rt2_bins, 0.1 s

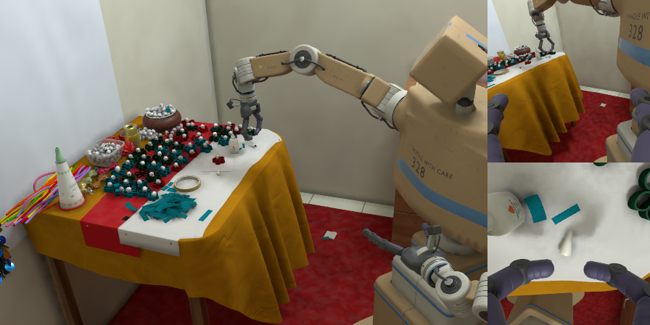R 333 -680 40, -5 5 -100, -78 -62 0, 28, tips 0 -22 130, 0 22 131. L 304 106 131, -16 -99 -7, -98 16 -13, 126, tips 0 75 146, 0 -74 147. Camera 945 878 869, -30 -82 -49, -92 38 -8

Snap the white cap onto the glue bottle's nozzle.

0 128 128 124 128 128 128 199 128 128 128 128 128 128 128 128 128 128 128 128 0 128 128 128 128 128 128
